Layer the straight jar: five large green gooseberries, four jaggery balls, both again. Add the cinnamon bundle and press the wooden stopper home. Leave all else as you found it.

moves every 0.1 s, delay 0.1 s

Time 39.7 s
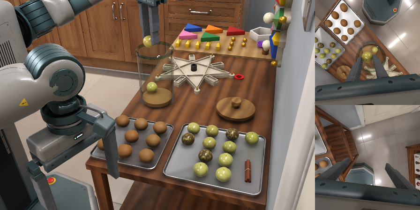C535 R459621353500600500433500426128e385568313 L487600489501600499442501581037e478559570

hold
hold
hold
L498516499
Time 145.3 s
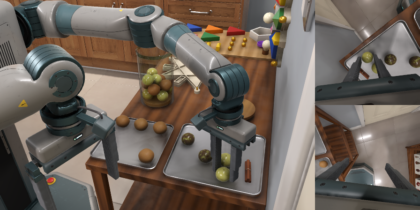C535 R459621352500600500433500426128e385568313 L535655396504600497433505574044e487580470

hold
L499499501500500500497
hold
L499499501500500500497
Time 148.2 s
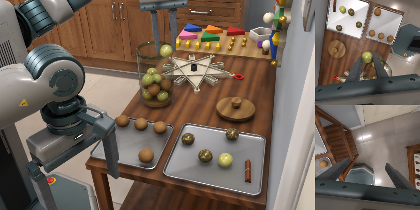C535 R459621353500600500433500426128e385568313 L498601477503600493401502485037e477549566

L482499531
L490499516500495501500
hold
hold
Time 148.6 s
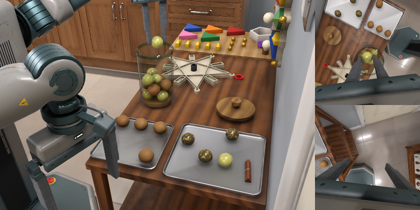C535 R459621353500600500433500426128e385568313 L493600487502600493403500474037e473551573

hold
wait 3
L499499499
L499499498
hold
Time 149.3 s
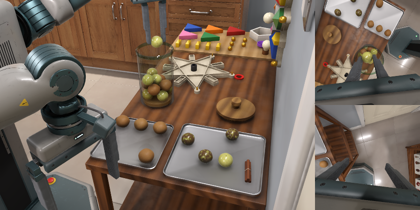C535 R459621353500600500433500426128e385568313 L493600487502600493403500474037e473551573

hold
hold
hold
L498512499
L498525498500500501500e503508500
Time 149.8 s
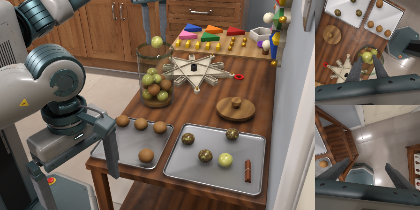C535 R459621353500600500433500426128e385568313 L493600487502600493403500474037e474551572

L498540498e505514500
L499548497e506518501
L499552498e506521502
L499550498e506520501
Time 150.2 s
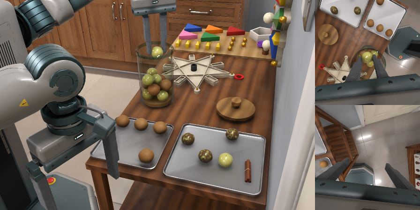C535 R459621353500600500433500426128e385568313 L493613486501600494403499474036e475556573

L499543499
L498534499
L499522499
L499512499500500499506
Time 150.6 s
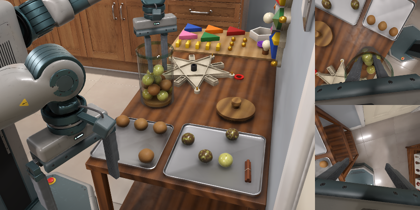C535 R459621353500600500433500426128e385568313 L493627486501600493403499474036e476561574

hold
hold
hold
hold
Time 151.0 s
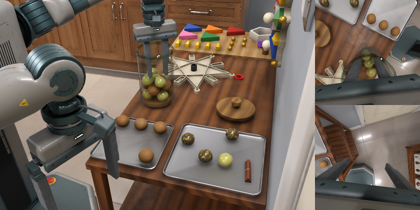C535 R459621353500600500433500426128e385568313 L493629485502600494403500474042e477562573

hold
L499487501
L498474502
L498460502499499500500
L498452503
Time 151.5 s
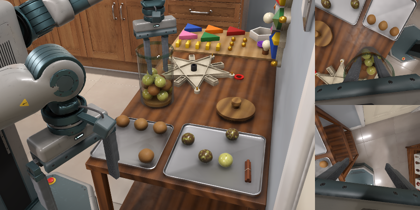C535 R459621353500600500433500426128e385568313 L493623486502600493403500474042e476560574

L498448503e494478498
L500448501
L509454486501496501500
L520464468501492501500
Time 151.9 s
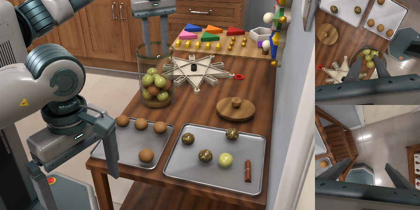C535 R459621353500600500433500426128e385568313 L494607486502600492404500472042e474553573

L530482452502489501500
L535500443502488501500e527484438
L536515440501487501500e527491436
L535524440501486500505e525497437
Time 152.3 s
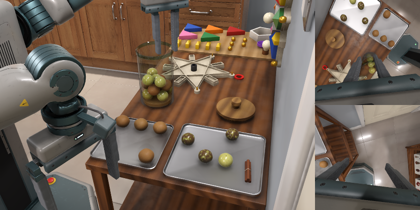C535 R459621353500600500433500426128e385568313 L504604469500600495408498460042e482547554

L533529441501486500500e524503436
L533532441501486500500e522507434
L532533441501487500500
L533534441501487500500
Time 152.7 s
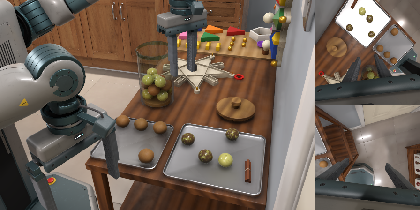C535 R459621353500600500433500426128e385568313 L515614450499600497415498447047e489548533

L532534441501487499500
L532534442500486499500
L532534441500486499500e507522426
L532534442500486500500
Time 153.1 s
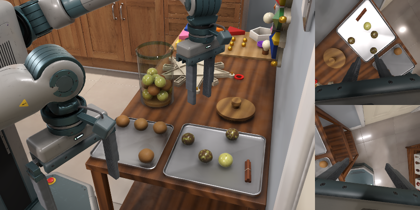C535 R459621353500600500433500426128e385568313 L525625430499600498424498435047e492554511

L532535443501487500500
L530537447501487499500
L524539458501489499500
L517538470501490499500
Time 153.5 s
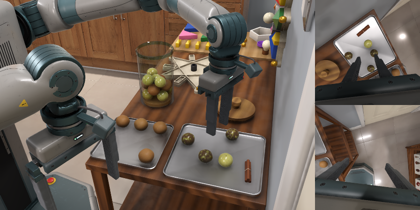C535 R459621352500600500433500426128e385568313 L534636412498600500435499424047e491564486

L509528484
hold
hold
hold
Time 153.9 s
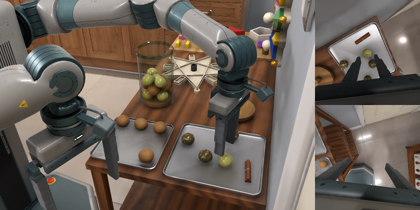C535 R459621353500600500433500426128e385568313 L537643408499600500439499421047e490569479

L500500502499500499500
hold
hold
L499498501
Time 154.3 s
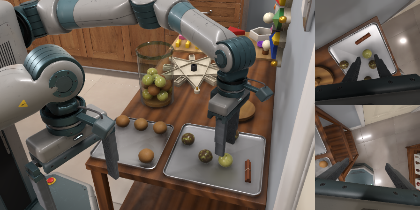C535 R459621352500600500433500426128e385568313 L537644408499600500439499421047e490569480

hold
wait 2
L499498502
hold
hold
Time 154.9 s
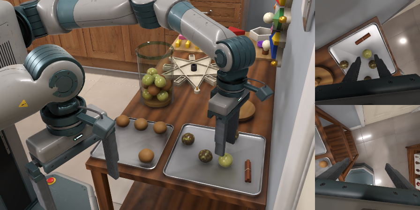C535 R459621352500600500433500426128e385568313 L537643408500600500439499421047e490569480

hold
L499512502
L499525502501500499500e500514494
L499533502e500518495
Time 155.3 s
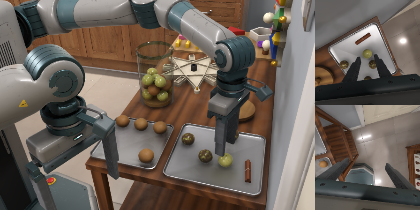C535 R459621353500600500433500426128e385568313 L537646408500600500439500421047e490571480

L499531502e500517495
L499521501500500500500
hold
L499503501
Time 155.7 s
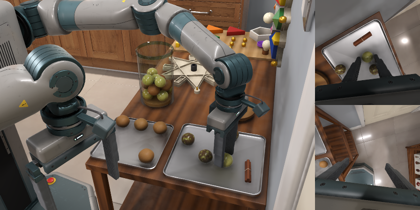C535 R459621353500600500433500426128e385568313 L537655408500600500439500421047e491574480

L499500501500500500497
L499499502500500500496
L499499502500500500497
hold
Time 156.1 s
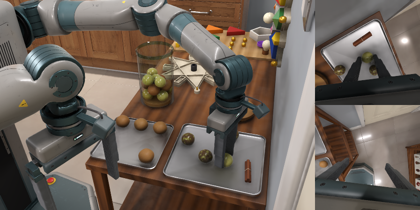C535 R459621353500600500433500426128e385568313 L537655409500600501439500421041e491575480

L499499501499500500497
hold
L499499501500500500497
hold
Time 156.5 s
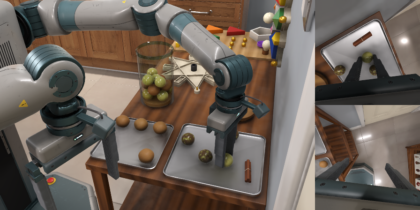C535 R459621353500600500433500426128e385568313 L537655409500600500439500421037e491575480

L499496501
L499482501
L498466502500499500500
L494450510500493499500
